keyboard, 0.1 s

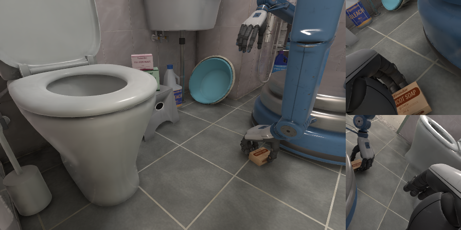R 459 146 1119, 0 100 -1, -70 -1 -72, 136, tips 21 -16 175, 30 148 177, 6 149 178, -18 150 173, -40 147 146. L 392 545 669, 15 99 8, 43 0 -90, 56, tips 22 -25 177, 30 -103 178, 5 -102 178, -18 -101 173, -39 -100 155. Camera 574, -1 45 89, 100 2 0

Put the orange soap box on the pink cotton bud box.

L> a1 r2 x15
